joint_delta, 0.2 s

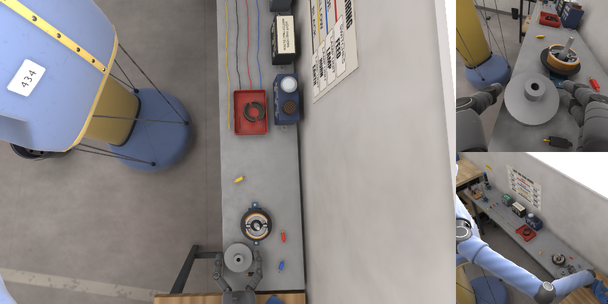R joints 74 54 -105 72 -61 52 82, 712 -380 29, -27 75 -60, 91 40 10, 114, tips 0 -69 177, 15 68 178, -15 67 178. Torso joints 796. Base. Camera 577 -102 1009, -3 8 -100, 94 33 0

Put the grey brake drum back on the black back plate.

R500501501501501499501483t500513500i500500500m500487501 B500500500
